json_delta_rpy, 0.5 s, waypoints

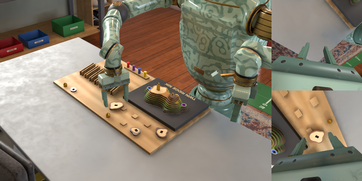R 595 -42 46, -1 11 -99, 98 -20 -3, 76. L 397 354 144, 0 0 -100, -86 -52 0, 48. Base. Camera 1154 757 755, -53 -64 -56, -78 62 3

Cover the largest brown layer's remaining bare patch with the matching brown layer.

{"right": {"position": {"x": 0.3, "y": 2.2, "z": -16.5}, "rotation": {"roll": 0.3, "pitch": 0.4, "yaw": 0.2}, "grip": 0.32}, "left": {"position": {"x": 0.1, "y": -0.1, "z": 0.0}}}
